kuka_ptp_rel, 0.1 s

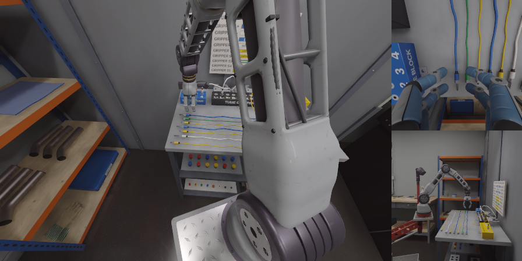R joints -3 31 103 -3 46 -152, 836 17 74, 2 -4 -100, -92 39 -3, 34, tips 18 -25 147, 18 25 147, -18 25 147, -18 -25 147. Torso joints 410. Camera 287 166 500, 64 -20 -74, -30 -95 0

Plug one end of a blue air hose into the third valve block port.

PTP_REL {A1 -0.05, A2 0.28, A3 -0.20, A4 -0.10, A5 0.15, A6 0.10}
GRIP(33.7)
